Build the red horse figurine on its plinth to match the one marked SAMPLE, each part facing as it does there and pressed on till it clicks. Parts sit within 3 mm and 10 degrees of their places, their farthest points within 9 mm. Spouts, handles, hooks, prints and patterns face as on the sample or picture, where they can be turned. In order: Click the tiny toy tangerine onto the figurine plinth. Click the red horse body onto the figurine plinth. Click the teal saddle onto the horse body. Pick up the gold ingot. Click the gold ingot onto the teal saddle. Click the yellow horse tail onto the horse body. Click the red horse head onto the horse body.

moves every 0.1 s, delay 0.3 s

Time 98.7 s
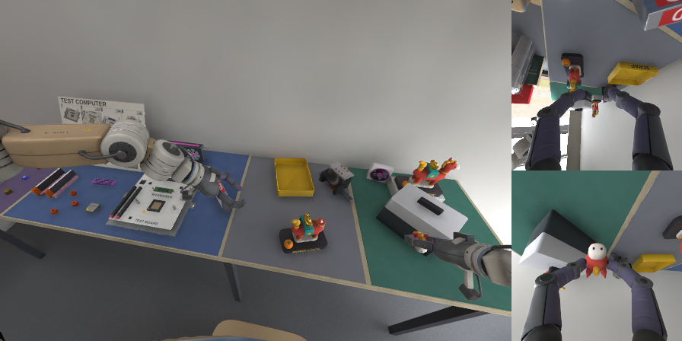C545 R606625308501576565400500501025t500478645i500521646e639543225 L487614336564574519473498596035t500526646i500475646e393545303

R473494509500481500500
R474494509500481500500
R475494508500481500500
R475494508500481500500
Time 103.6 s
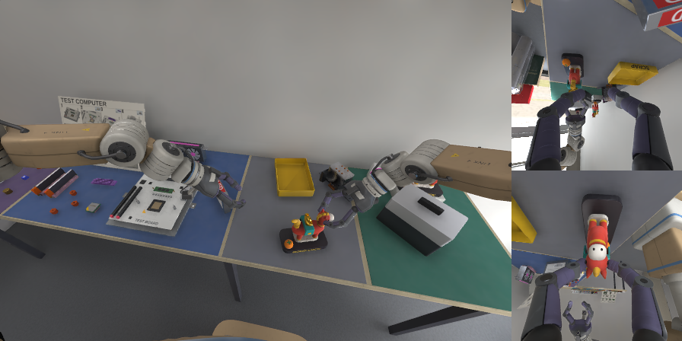C545 R552630328437577493513501401026t500479645i500521646e599545280 L488613336564574519473498596035t500526646i500475646e393545303

hold
R504510498
R505509498
R503506497
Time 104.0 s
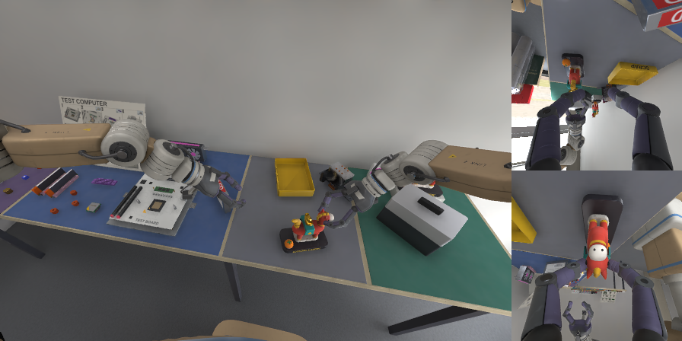C545 R552630329437577492513501401026t500479645i500522646e599545280 L488613337564574519473498596035t500526646i500475646e394545304

R502503497
R501500497
R501497497
R501495497
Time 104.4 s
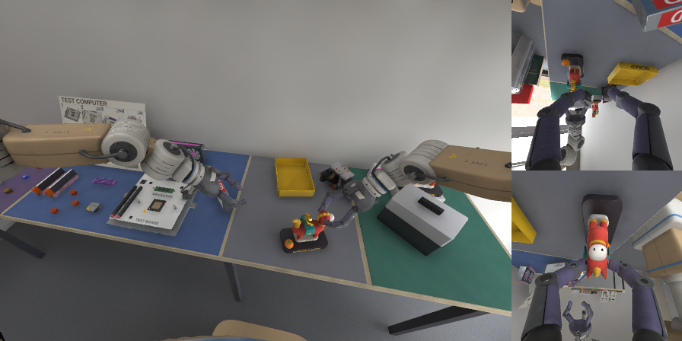C545 R552630328437577492513501401026t500479645i500522646e599545280 L488613337564574519473498596035t500526646i500475646e394545304

R501493498
hold
hold
hold
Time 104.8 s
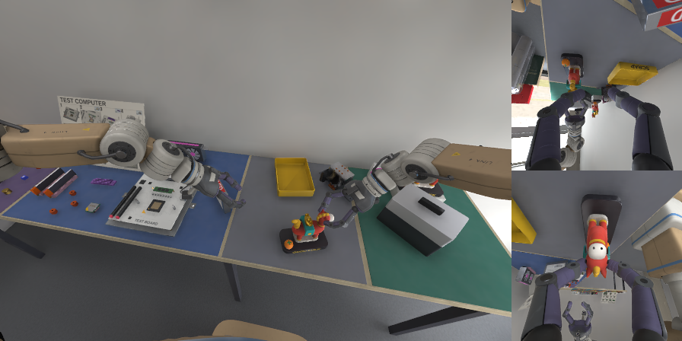C545 R552629327438578492512500401025t500479645i500521646e599543279 L487613336564574519473498596035t500526646i500475646e393545303

hold
R500499498
R501502498
R500502498
hold
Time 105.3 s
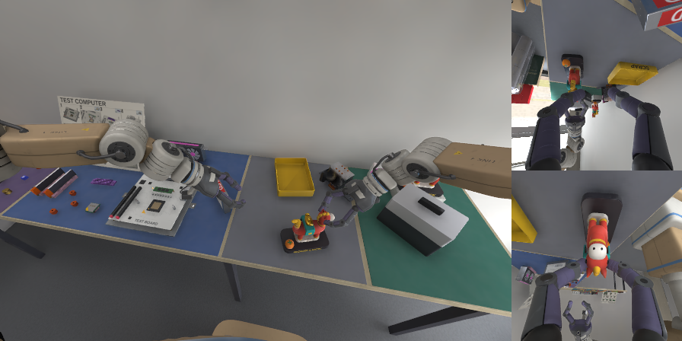C545 R552629328438578493512500401025t500479645i500521646e600543279 L487613336564574519473498596035t500526646i500475646e393545303

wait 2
Rt500512496i500481494
Rt500499500i500499500
Rt500498500i500502500
Rt500496500i500504500
